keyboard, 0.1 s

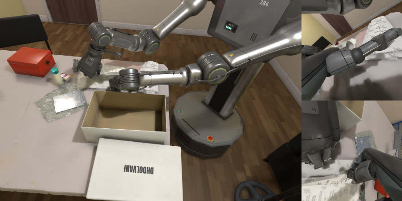R -239 581 694, -5 82 57, -53 46 -71, 0, tips 18 48 149, 20 63 150, 8 54 74, -12 51 66, -26 50 60. L -93 636 609, -6 100 5, 40 7 -91, 83, tips 146 -24 50, 25 -124 148, 5 -125 149, -15 -125 145, -32 -83 130. Camera 1367, 5 74 67, 100 -7 0

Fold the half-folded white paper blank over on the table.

R> a1 f4 s5 i1 e1 l1 L> x1
